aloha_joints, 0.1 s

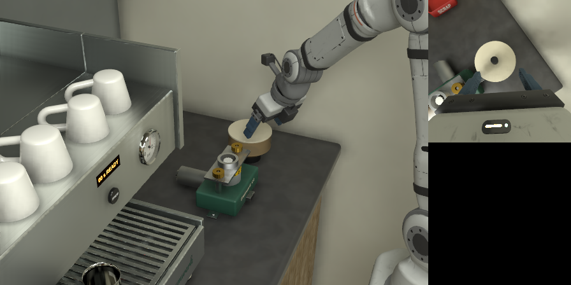R joints 37 12 123 10 16 -15, 483 -299 104, 42 -24 -88, -51 -86 0, 86. Torso joints 502. Base. Camera 121 906 864, 32 -78 -54, -93 -37 0
[0.637, 0.214, 2.142, 0.180, 0.288, -0.263, 0.78, 0.502, 0.000, 0.000, 0.000]

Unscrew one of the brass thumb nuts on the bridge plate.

[0.584, 0.213, 2.122, -0.167, 0.339, 0.264, 0.76, 0.502, 0.000, 0.000, 0.000]
